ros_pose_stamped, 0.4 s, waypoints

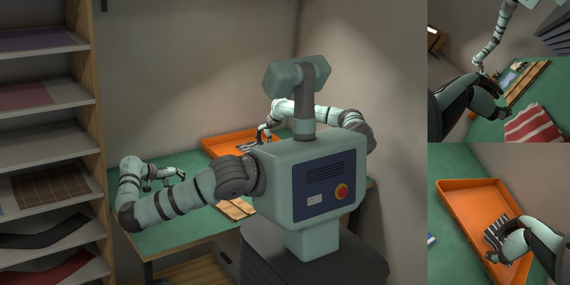R 624 -273 92, -16 -4 -99, 97 20 -17, 33, tips 13 17 104, 18 62 105, 3 62 105. L 478 206 91, 0 -48 -88, 0 88 -48, 30, tips 13 -18 105, 18 -60 106, 4 -60 105. Base. Camera -892 842 1013, 78 -44 -44, -49 -87 2
right_pose: {position: {x: 0.6238, y: -0.2733, z: 0.0917}, orientation: {x: -0.629, y: -0.773, z: 0.066, w: 0.051}}
right_gripper: {position: 0.0329}
right_thumb: {thumb_x: 0.0127, thumb_y: 0.0165, thumb_z: 0.1043}
right_index: {index_x: 0.0178, index_y: 0.0623, index_z: 0.1051}
right_middle: {middle_x: 0.0032, middle_y: 0.0619, middle_z: 0.1053}
left_pose: {position: {x: 0.4779, y: 0.2057, z: 0.0911}, orientation: {x: -0.001, y: -0.969, z: 0.245, w: 0.001}}
left_gripper: {position: 0.0298}
left_thumb: {thumb_x: 0.0126, thumb_y: -0.0181, thumb_z: 0.1049}
left_index: {index_x: 0.0177, index_y: -0.0605, index_z: 0.1055}
left_middle: {middle_x: 0.0035, middle_y: -0.0605, middle_z: 0.1053}
base: {forward: 0.0000, left: 0.0000, turn_left: 0.000}

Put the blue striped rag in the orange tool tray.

right_pose: {position: {x: 0.5870, y: -0.2550, z: 0.0918}, orientation: {x: -0.450, y: -0.892, z: 0.035, w: 0.020}}
right_thumb: {thumb_x: 0.0129, thumb_y: 0.0160, thumb_z: 0.1043}
right_index: {index_x: 0.0178, index_y: 0.0624, index_z: 0.1050}
right_middle: {middle_x: 0.0037, middle_y: 0.0615, middle_z: 0.1055}
left_pose: {position: {x: 0.4780, y: 0.2056, z: 0.0911}, orientation: {x: -0.001, y: -0.969, z: 0.246, w: 0.001}}
left_thumb: {thumb_x: 0.0126, thumb_y: -0.0182, thumb_z: 0.1049}
left_index: {index_x: 0.0177, index_y: -0.0604, index_z: 0.1056}
left_middle: {middle_x: 0.0038, middle_y: -0.0608, middle_z: 0.1057}
base: {forward: 0.0000, left: -0.0001, turn_left: 0.000}
